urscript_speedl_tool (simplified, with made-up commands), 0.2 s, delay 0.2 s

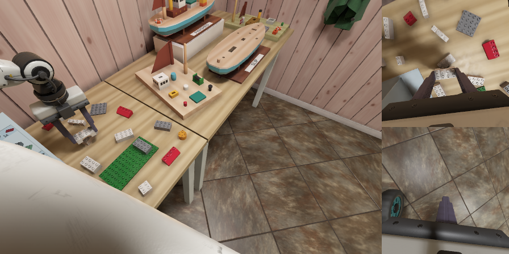R 384 972 -253, 32 94 6, 85 -26 -45, 0. L -372 503 364, -2 100 0, 73 2 68, 62. Base. Head 25 52. Camera 1305, 0 79 62, 100 0 0

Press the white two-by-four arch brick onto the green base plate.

right: speedl(in_tool([0.000, 0.000, 0.000, 0.00, 0.00, 0.00]), a=5)
right: rq_move(255)
left: speedl(in_tool([-0.224, 0.042, 0.004, -0.02, 0.01, -0.34]), a=5)
left: rq_move(150)
set_base([0.000, 0.000, 0.00])
set_head([0.00, 0.00])
